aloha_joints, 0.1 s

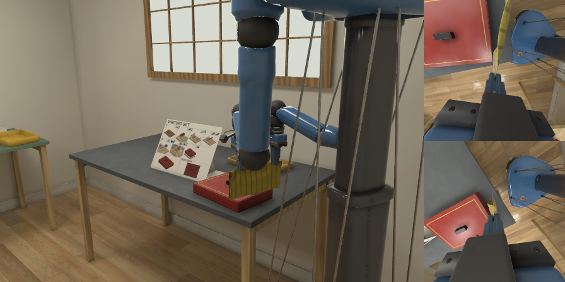R joints -23 0 111 0 -112 113, 400 -80 199, 0 0 -100, -100 0 0, 2. L joints -23 0 111 0 -111 -67, 400 81 199, 0 0 -100, -100 0 0, 2. Torso joints 838. Base. Camera -789 754 654, 88 -40 -25, -42 -91 -2
[-0.398, 0.003, 1.945, 0.002, -1.945, -1.176, 0.02, -0.401, 0.006, 1.944, 0.002, -1.950, 1.977, 0.02, 0.838, 0.000, 0.000, 0.000]

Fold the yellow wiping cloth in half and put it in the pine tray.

[-0.396, 0.004, 1.943, 0.002, -1.945, -1.178, 0.01, -0.402, 0.008, 1.940, 0.002, -1.950, 1.977, 0.00, 0.838, 0.013, -0.058, 0.075]
